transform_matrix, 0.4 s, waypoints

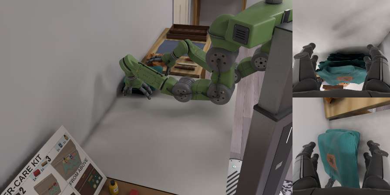R 655 122 86, 61 38 -70, -56 -42 -72, 126, tips 18 -74 146, 18 74 146, -18 72 148, -18 -74 147. L 533 348 59, 22 -27 -94, 78 62 0, 126, tips 18 74 146, 18 -74 146, -18 -74 146, -18 74 146. Base. Camera -579 984 916, 70 -43 -57, -56 -83 -5
right matrix: 0.565 -0.555 0.610 0.655 -0.824 -0.422 0.379 0.122 0.047 -0.717 -0.696 0.086; gripper: 0.126; thumb: 0.018 -0.074 0.146; index: 0.018 0.074 0.146; middle: -0.018 0.072 0.148; ring: -0.018 -0.074 0.147
left matrix: -0.581 0.784 0.218 0.533 0.736 0.620 -0.272 0.348 -0.348 0.003 -0.937 0.059; gripper: 0.126; thumb: 0.018 0.074 0.146; index: 0.018 -0.074 0.146; middle: -0.018 -0.074 0.146; ring: -0.018 0.074 0.146
base: 0.000 0.000 0.000

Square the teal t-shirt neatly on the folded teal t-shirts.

right matrix: 0.565 -0.550 0.615 0.636 -0.823 -0.423 0.379 0.120 0.052 -0.721 -0.691 0.089; thumb: 0.018 -0.073 0.146; middle: -0.018 0.074 0.147
left matrix: -0.581 0.784 0.218 0.533 0.736 0.620 -0.271 0.348 -0.348 0.003 -0.937 0.059
base: 0.000 0.000 -0.001
